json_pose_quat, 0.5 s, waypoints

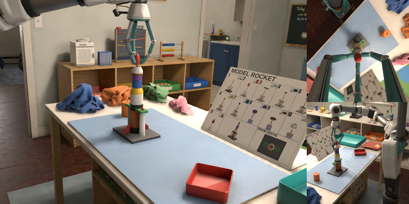R 568 -139 302, 0 0 -100, 96 29 0, 21, tips 0 -18 199, 16 8 199, -14 8 198. Camera -2 -1073 456, 55 79 -27, 83 -56 4
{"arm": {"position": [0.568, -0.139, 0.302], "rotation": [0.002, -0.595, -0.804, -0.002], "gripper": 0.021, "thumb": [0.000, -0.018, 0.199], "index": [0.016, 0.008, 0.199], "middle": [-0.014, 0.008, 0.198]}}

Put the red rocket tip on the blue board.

{"arm": {"position": [0.574, -0.145, 0.312], "rotation": [-0.002, -0.612, -0.791, 0.000], "gripper": 0.006, "thumb": [0.000, -0.013, 0.198], "index": [0.005, 0.002, 0.195], "middle": [-0.006, 0.005, 0.196]}}
